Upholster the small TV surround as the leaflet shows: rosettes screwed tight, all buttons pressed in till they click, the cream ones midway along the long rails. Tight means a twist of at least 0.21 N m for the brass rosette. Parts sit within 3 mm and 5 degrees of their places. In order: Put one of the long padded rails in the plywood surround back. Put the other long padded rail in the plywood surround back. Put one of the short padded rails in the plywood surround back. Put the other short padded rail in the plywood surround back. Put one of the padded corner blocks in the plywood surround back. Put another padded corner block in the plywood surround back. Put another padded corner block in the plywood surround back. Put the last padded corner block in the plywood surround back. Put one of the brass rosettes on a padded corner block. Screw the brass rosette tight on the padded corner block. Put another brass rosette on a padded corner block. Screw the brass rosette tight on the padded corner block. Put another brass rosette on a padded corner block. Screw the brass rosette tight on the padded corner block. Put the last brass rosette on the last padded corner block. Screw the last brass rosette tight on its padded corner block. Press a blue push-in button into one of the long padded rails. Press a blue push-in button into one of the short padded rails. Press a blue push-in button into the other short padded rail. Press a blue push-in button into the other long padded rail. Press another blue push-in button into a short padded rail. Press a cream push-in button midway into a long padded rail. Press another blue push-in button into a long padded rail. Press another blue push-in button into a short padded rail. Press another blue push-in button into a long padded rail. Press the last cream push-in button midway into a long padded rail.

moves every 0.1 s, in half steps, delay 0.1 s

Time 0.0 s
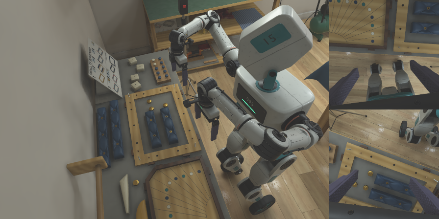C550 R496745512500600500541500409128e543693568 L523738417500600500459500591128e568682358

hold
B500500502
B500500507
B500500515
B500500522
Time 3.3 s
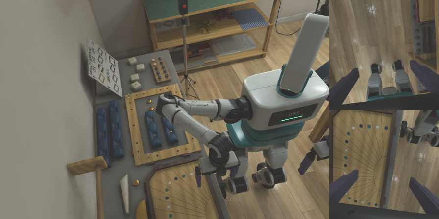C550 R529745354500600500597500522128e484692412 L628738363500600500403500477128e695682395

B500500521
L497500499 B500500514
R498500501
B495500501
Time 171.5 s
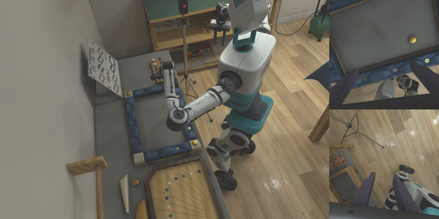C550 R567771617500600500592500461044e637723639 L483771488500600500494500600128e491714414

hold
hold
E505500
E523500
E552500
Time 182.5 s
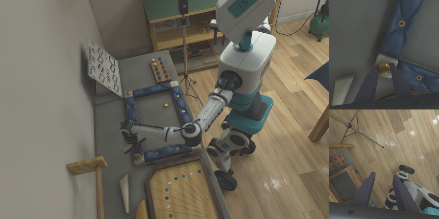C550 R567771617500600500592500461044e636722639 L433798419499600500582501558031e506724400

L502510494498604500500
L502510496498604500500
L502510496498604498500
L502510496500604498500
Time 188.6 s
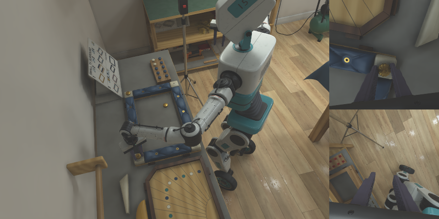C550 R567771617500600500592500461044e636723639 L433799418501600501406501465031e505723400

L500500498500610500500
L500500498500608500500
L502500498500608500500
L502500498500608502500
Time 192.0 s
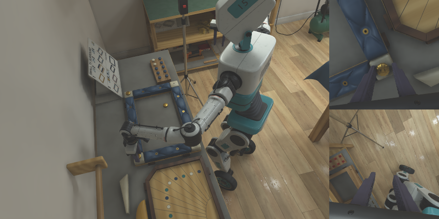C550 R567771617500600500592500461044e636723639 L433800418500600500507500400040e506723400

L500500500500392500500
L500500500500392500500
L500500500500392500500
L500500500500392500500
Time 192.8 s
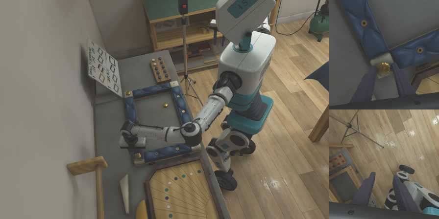C550 R567771617500600500592500461044e636723639 L433800418499600500599501515040e506723400

L502500498500392498500
L502500500500392498500
L500500502500392500500
L500500500500392500500
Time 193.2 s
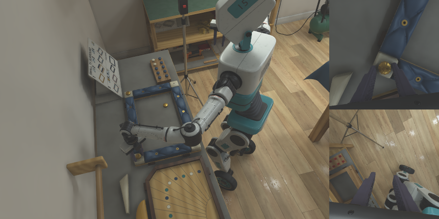C550 R567771617500600500592500461044e636723639 L433800418500600500556500583040e506723400

L500500500500392500500
L500500500500392500500
L500500500500392500500
L500500500500392500500
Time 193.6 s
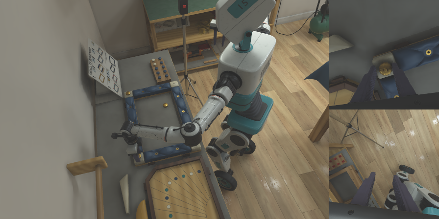C550 R567771617500600500592500461044e636723639 L433800418500600500476500597040e506723400

L500500500500392500500
L500500500500392500500
L500500500500392500500
L500500500500392500500
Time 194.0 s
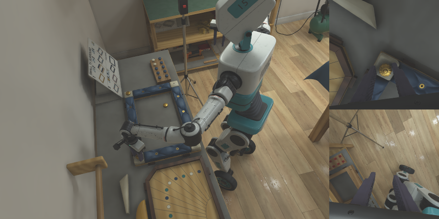C550 R567771617500600500592500461044e636723639 L433800418500600500413500549040e506723400

L500500500500392500500
L500500500500392500500
L500500502500392500500
L500500502500392500500
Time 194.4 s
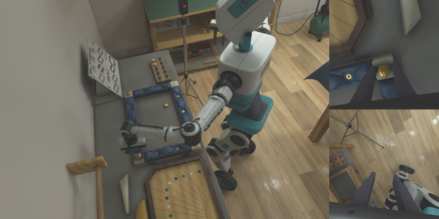C550 R567771617500600500592500461044e636723639 L433800418501600500405501469040e505723400

L500500500500392500500
L500500500500398502500
L500500500500436502500
hold
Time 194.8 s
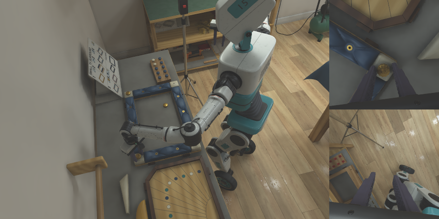C550 R567771617500600500592500461044e636723639 L433800418500600500446500416040e506723400

hold
L500500500500500500460
hold
hold
hold
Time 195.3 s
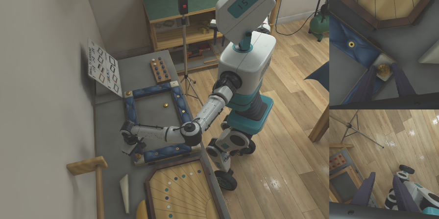C550 R567771617500600500592500461044e636723639 L433800418500600501448501415032e506722400

hold
hold
L498500496500508500500
L498500496500546500500
L498500496500586500500
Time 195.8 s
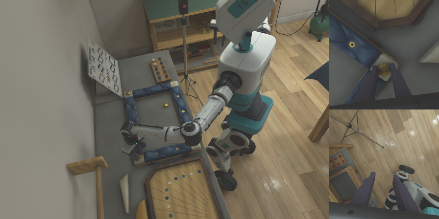C550 R567771617500600500592500461044e636723639 L433800418500600501442501419030e506723400

L498500496500606500500
L498500496500610500500
L500500498500608500500
L500500498500608500500
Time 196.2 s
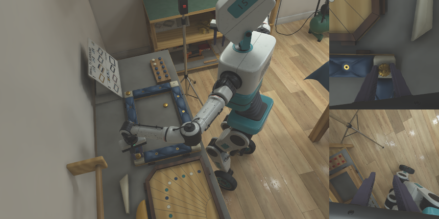C550 R567771617500600500592500461044e636723639 L433800418500600501401500484030e505723400

L500500498500610500500
L502500498500610500500
L502500498500608500500
L502500496500608500500
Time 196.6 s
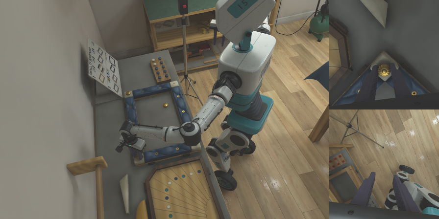C550 R567771617500600500592500461044e636723639 L433800418500600500421500562030e505723400

L502500496500608500500
L504500496500608500500
L504500496500608500500
L504500494498608500500
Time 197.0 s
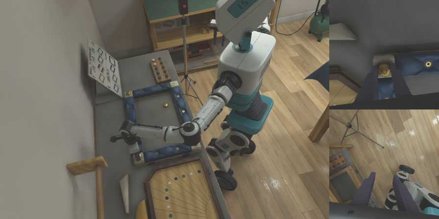C550 R567771617500600500592500461044e636723639 L433800419500600500492500600030e505723400

L504500494498608500500
L504500492498608500500
L504500492498608500500
L504500492498608500500
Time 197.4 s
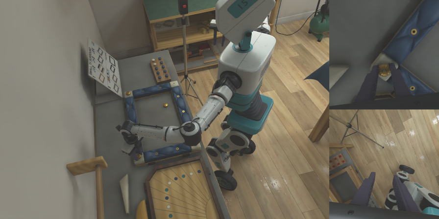C550 R567771617500600500592500461044e636723639 L433800419499600501568500573030e506722400

L502500490498608500500
L502500490498608500500
Re500500502 L502500490496608500500e500508500
L500500490496608500500
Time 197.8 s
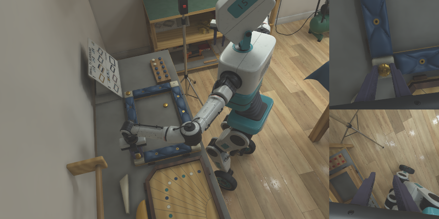C550 R567771617500600500592500461044e636723639 L433800419500600501600500499030e506723400

L500500490498608500500
L500500490498606502500
L498500490498606502500
L498500492498608502500
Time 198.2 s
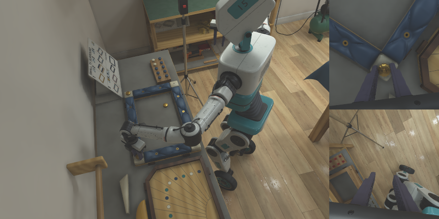C550 R567771617500600500592500461044e636723639 L433800419500600501568501426030e506723400

L498500492498608502500
L498500492500600502510
L498500492500562502500
hold
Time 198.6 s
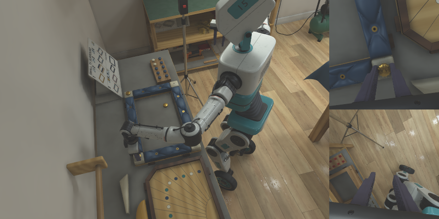C550 R567771617500600500592500461044e636723639 L434800419500600501499501400030e506723400

L498500494498502500500
hold
L498500500
hold
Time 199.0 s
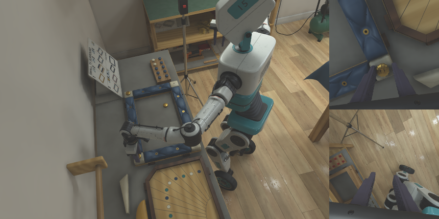C550 R567771617500600500592500461044e636723639 L433800418500600500495500400040e506723400

hold
hold
L500500500500454502500
L500500500500410502500
L500500500500394500500
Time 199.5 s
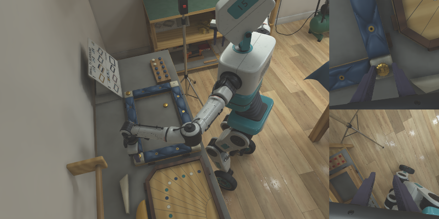C550 R567771617500600500592500461044e636723639 L433800418500600500519500402040e506723400

L500500500500392500500
L500500500500392500500
L500500500500392500500
L500500500500392500500
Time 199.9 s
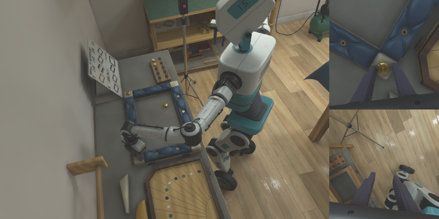C550 R567771617500600500592500461044e636723639 L433800418500600500590500456040e506723400

L500500500500392500500
L500500500500392500500
L500500500500392500500
L500500500500392500500
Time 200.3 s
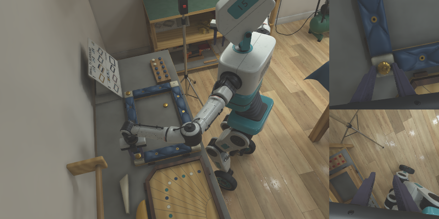C550 R567771617500600500592500461044e636723639 L433800418500600500593501536040e506723400

L500500500500392500500
L500500500500392500500
L500500500500392500500
L500500500500392500500
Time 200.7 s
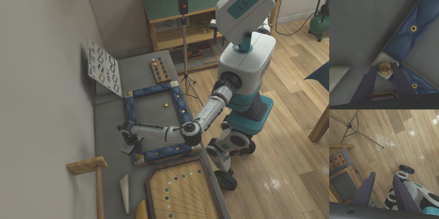C550 R567771617500600500592500461044e636723639 L433800418500600499546501589040e506723400

L500500500500392500500
L500500500500392500500
L500500500500392500500
L500500500500392500500
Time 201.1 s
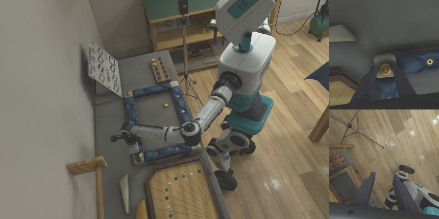C550 R567771617500600500592500461044e636723639 L433800418500600499457501590040e505723400

L500500500500392500500
L502500500500392500500
L502500500500392500500
L500500500500392502500
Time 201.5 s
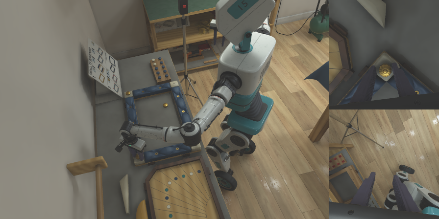C550 R567771617500600500592500461044e636723639 L433800418501600500404501529040e505723400

L500500500500392502500
L500500500500392500500
L498500502500392500500
L498500502500392500500
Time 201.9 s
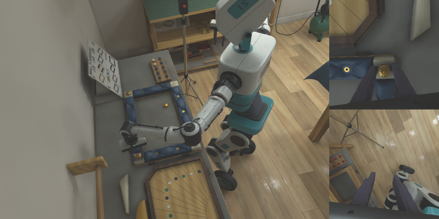C550 R567771617500600500592500461044e636723639 L433800418501600500414500449040e505723400

L500500500500400500500
L500500500500438500500
hold
hold
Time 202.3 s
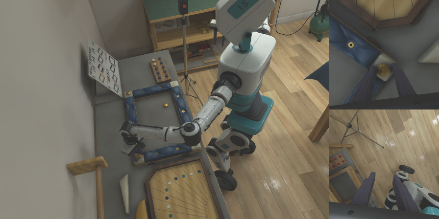C550 R567771617500600500592500461044e636723639 L433800418501600500447501415040e505723400

L500500500500500502460
hold
hold
L500500498
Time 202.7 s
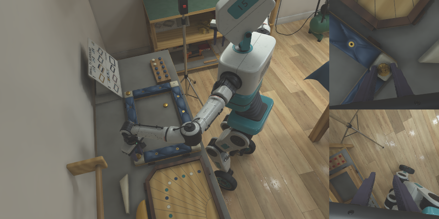C550 R567771617500600500592500461044e636723639 L433800418500600500447500415031e506722400

L498500496500508500500
L500500496500546500500
L500500496500586500500
L500500496500606500500
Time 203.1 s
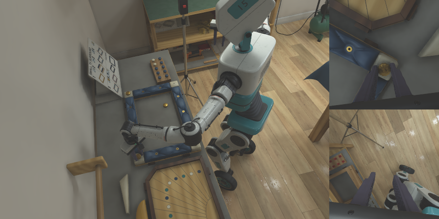C550 R567771617500600500592500461044e636723639 L433800418500600501422500437031e506722400

L500500496498610500500
L500500496498610500500
L500500496498608500500
L500500496500608500500
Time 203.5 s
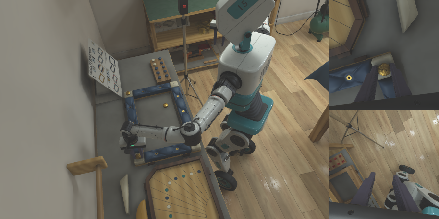C550 R567771617500600500592500461044e636723639 L433800418500600500401500515030e505723400

L500500496500610500500
L502500496498610500500
L502500496498608500500
L502500496498608500500
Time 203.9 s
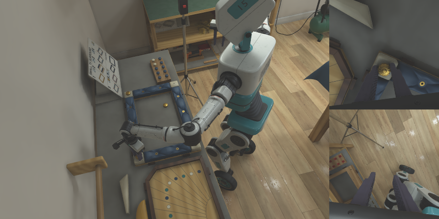C550 R567771617500600500592500461044e636723639 L433800418500600500444500583030e505723400

L502500494498610500500
L502500494498610500500
L502500494498608500500
L502500494498608500500
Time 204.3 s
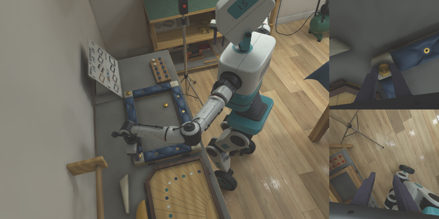C550 R567771617500600500592500461044e636723639 L433800419499600500523500597030e506722400

L502500494498608498500
L502500492498608498500
L502500492498610500500
L502500492498610500500
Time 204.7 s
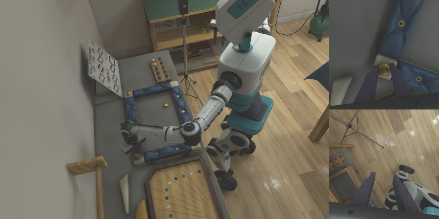C550 R567771617500600500592500461044e636723639 L433800419500600501587500549030e506722400

L500500492498608500500
L500500492498608500500
L500500492498608500500
L500502494498608502500
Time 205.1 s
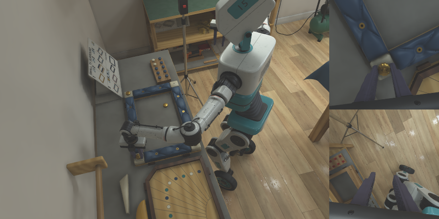C550 R567771617500600500592500461044e636723639 L433800419500600501595500469030e505723400

L500502494498608502500
L500500494498610500500
L500500494500610500500
L500500494500608500500
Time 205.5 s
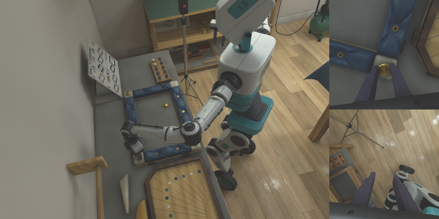C550 R567771617500600500592500461044e636723639 L433800419500600501542501409030e506722400

L500500494498600500510
L500500494498564500500
hold
hold
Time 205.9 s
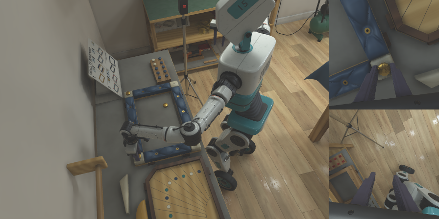C550 R567771617500600500592500461044e636723639 L433800418500600500494500400040e505723400

hold
hold
L500500500500458500500
L500500500500414500500
L500500500500400502500
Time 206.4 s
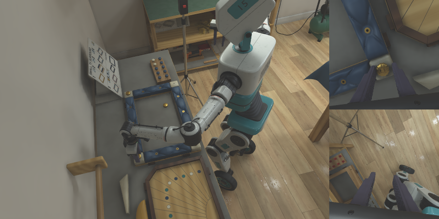C550 R567771617500600500592500461044e636723639 L433800418500600500517500401040e505722400

L500500500500400502500
L500500500500400500500
L500500500500398500500
L500502500500398500500
